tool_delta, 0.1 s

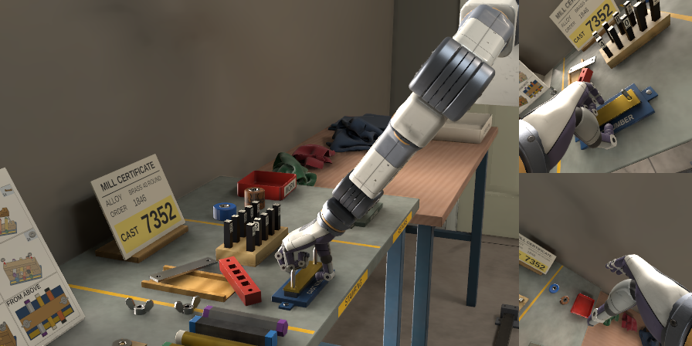R 9 38 1841, 0 100 0, -91 0 40, 96, tips 15 -12 123, 21 106 124, 4 106 125, -13 107 122, -28 104 102. L 85 592 1371, 0 100 3, 92 1 -40, 26, tips 16 -18 108, 17 -75 108, 6 -44 66, -10 -42 58, -22 -42 52. Camera 1460, 0 27 96, 100 0 0

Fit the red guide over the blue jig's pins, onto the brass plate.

R500500500 L500500500500500500501t501501498i500499500m500500506r500503504l501501503
